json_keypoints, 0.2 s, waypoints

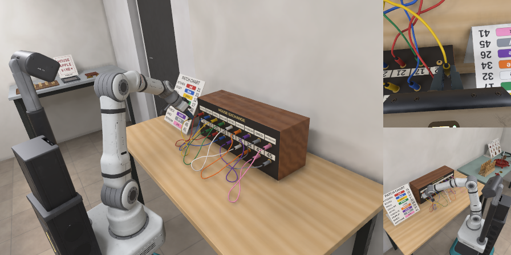R 603 124 142, 55 -15 -82, 26 97 -1, 13. Base. Camera -279 -789 682, 63 65 -43, 68 -72 -11
{"arm": {"points": [536.9, 141.7, 240.6, 598.6, 107.9, 142.0, 607.0, 139.5, 141.9]}, "base": [0.0, 0.0, 0.000]}

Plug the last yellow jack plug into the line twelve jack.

{"arm": {"points": [532.6, 114.9, 183.4, 596.0, 87.2, 84.8, 601.1, 106.6, 84.7]}, "base": [0.3, -0.1, 0.001]}
